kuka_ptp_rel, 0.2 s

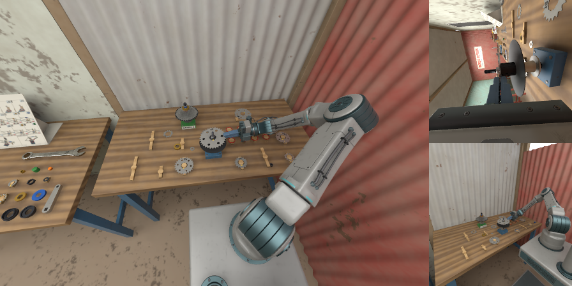R joints 56 62 41 108 -141 -69 127, 490 27 142, -4 99 -12, 1 -12 -99, 2. Torso joints 567. Base. Head -7 52. Camera -2 143 731, 61 -7 -79, -12 -99 0

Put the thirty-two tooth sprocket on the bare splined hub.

PTP_REL {A1 -0.28, A2 0.77, A3 -0.17, A4 -0.64, A5 0.12, A6 -0.49, A7 0.17}
GRIP(0.0)
